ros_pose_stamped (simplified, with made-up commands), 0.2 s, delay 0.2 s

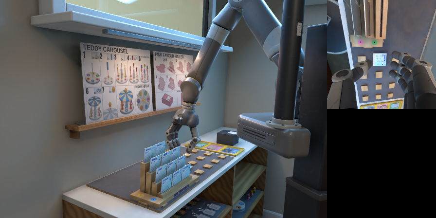R 459 245 134, 11 9 -99, 77 62 14, 50, tips 0 -38 176, 30 35 178, 0 36 178, -30 35 178. Base. Camera -671 697 478, 94 -30 -14, -30 -95 3
pose: {position: {x: 0.4592, y: 0.2450, z: 0.1341}, orientation: {x: 0.432, y: 0.899, z: 0.064, w: 0.028}}
gripper: {position: 0.0503}
thumb: {thumb_x: 0.0000, thumb_y: -0.0377, thumb_z: 0.1759}
index: {index_x: 0.0303, index_y: 0.0355, index_z: 0.1783}
middle: {middle_x: 0.0000, middle_y: 0.0359, middle_z: 0.1782}
ring: {ring_x: -0.0303, ring_y: 0.0354, ring_z: 0.1782}
base: {forward: 0.0000, left: 0.0000, turn_left: 0.000}

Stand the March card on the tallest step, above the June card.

pose: {position: {x: 0.4908, y: 0.2241, z: 0.0772}, orientation: {x: 0.432, y: 0.899, z: 0.071, w: 0.034}}
gripper: {position: 0.0509}
thumb: {thumb_x: 0.0000, thumb_y: -0.0377, thumb_z: 0.1758}
index: {index_x: 0.0303, index_y: 0.0363, index_z: 0.1781}
middle: {middle_x: 0.0000, middle_y: 0.0363, middle_z: 0.1783}
ring: {ring_x: -0.0303, ring_y: 0.0356, ring_z: 0.1781}
